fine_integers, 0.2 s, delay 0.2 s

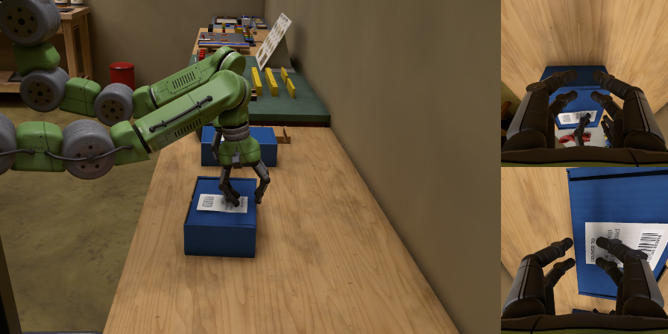R 596 -17 100, 18 -1 -98, -98 7 -18, 34, tips 18 -24 147, 18 25 147, -18 26 147, -18 -24 147. L 567 146 111, 7 -25 -96, 99 -7 9, 22, tips 19 19 147, 18 -19 147, -18 -19 147, -18 19 147. Base. Camera 531 -946 603, 7 91 -42, 100 -6 4
59634,-1727,9991,-20452,22027,-2009,3363,1848,-2426,14685,1842,2537,14714,-1842,2587,14714,-1842,-2387,14689,56651,14636,11133,21291,19708,-1831,2205,1875,1922,14667,1842,-1883,14690,-1842,-1890,14669,-1842,1867,14653,0,0,0

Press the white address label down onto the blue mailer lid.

59551,-1757,9550,-20376,21949,-2259,3781,1848,-2447,14690,1842,2882,14837,-1842,2522,14728,-1842,-2390,14695,59500,14032,10115,21276,19829,-3202,2258,1876,1929,14665,1842,-1951,14686,-1842,-1859,14662,-1842,1877,14649,2,1,-1
